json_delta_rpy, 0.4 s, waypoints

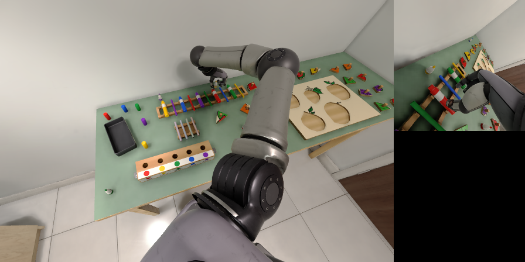R 396 -540 74, -3 2 -100, -49 -87 0, 20, tips 12 17 105, 13 62 105, 5 37 62, -8 34 56. Base. Head -48 58. Camera 96 -54 578, 35 -39 -85, -75 -66 0

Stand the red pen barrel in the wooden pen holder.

{"arm": {"position": {"x": 2.2, "y": 1.7, "z": -11.6}, "rotation": {"roll": 0.0, "pitch": -0.1, "yaw": 0.0}, "grip": 0.25, "thumb": {"thumb_x": -0.2, "thumb_y": -0.3, "thumb_z": -0.3}, "index": {"index_x": -0.6, "index_y": 0.6, "index_z": -0.1}, "middle": {"middle_x": -0.1, "middle_y": 0.0, "middle_z": -0.5}, "ring": {"ring_x": 0.0, "ring_y": 0.0, "ring_z": 0.1}}, "base": {"forward": -0.1, "left": -0.1, "turn_left": 0.0}, "head": {"pan": 0.1, "tilt": 0.0}}
